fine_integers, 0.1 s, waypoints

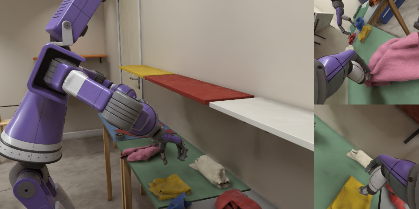R 445 -189 113, 10 1 -99, 98 14 10, 51, tips 16 14 124, 21 79 125, 4 80 125, -12 80 122. L 483 151 60, 32 0 -95, 0 100 0, 0, tips 15 -41 122, 21 -55 125, 4 -55 124, -13 -51 121. Base. Camera 17 -1287 605, 31 93 -22, 95 -32 -2
44525,-18901,11319,20111,23170,1170,5063,1558,1370,12410,2111,7903,12529,363,7962,12522,-1238,7962,12174,48264,15086,5981,48,28137,22,0,1533,-4077,12249,2068,-5515,12485,392,-5501,12439,-1271,-5123,12145,0,0,0

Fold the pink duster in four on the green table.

44531,-18899,11334,19987,23182,1231,5044,1537,1344,12408,2105,7836,12507,366,7966,12518,-1235,7966,12171,54964,15291,4685,35,28045,-30,33,1639,-4678,12052,2062,-5131,12360,407,-5490,12410,-1271,-5184,12144,26,6,5
